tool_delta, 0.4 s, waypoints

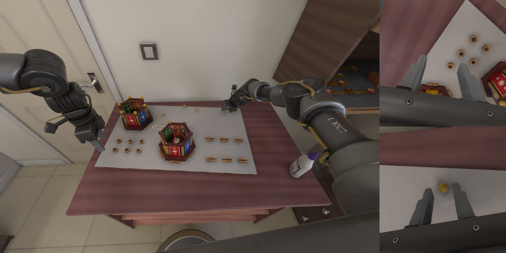R 223 618 691, -12 84 53, 97 0 22, 31. L -334 458 325, 0 100 0, -33 0 94, 50. Base. Camera 663, 0 75 66, 100 0 0

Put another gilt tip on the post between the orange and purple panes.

R500500521500500500500 L500500500 B500500500
